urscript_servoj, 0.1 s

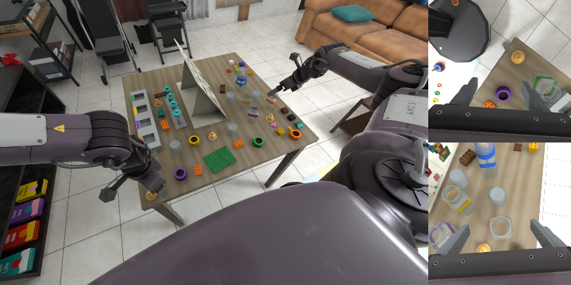R joints 86 76 -103 54 -43 24 -110, 565 -644 137, 55 9 -83, 16 -99 0, 110. L joints 121 15 -125 121 -54 13 124, 365 47 149, 0 0 -100, 92 40 0, 78. Torso joints 713. Base. Head -28 55. Camera 118 -37 653, 50 -27 -83, -47 -88 0
servoj([1.5001, 1.3194, -1.7963, 0.9411, -0.7531, 0.4102, -1.9234]) # right
rq_move(0) # right
servoj([2.1052, 0.2637, -2.1800, 2.1079, -0.9348, 0.2222, 2.1712]) # left
rq_move(74) # left
set_torso([0.713])
set_base([0.000, 0.000, 0.0000])
set_head([-0.4941, 0.9661])

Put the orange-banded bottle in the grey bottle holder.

servoj([1.4931, 1.3157, -1.7964, 0.9369, -0.7462, 0.4127, -1.9208]) # right
